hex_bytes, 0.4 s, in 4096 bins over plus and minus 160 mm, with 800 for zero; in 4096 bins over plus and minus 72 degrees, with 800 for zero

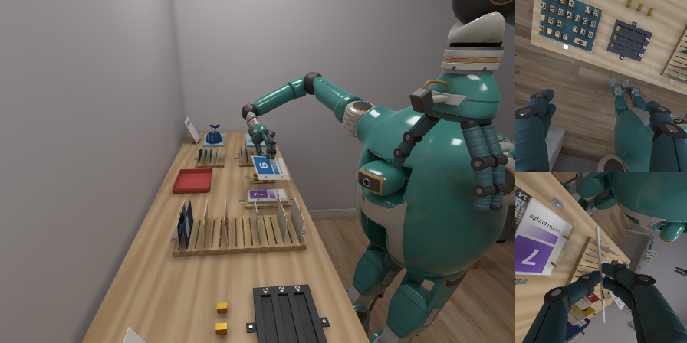R 45 387 1033, 33 58 -74, 50 -78 -39, 0, tips 0 -7 145, 12 7 146, -12 7 146. L 266 174 381, 0 100 0, -34 0 94, 126, tips 0 75 145, 12 -74 147, -12 -74 147. Base. Camera 580, 0 40 92, 100 0 0

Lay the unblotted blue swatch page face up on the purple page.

99F5737A66986989B1FFF800800800800800800800800800800800800800800800000800800800800800800800800800800800800
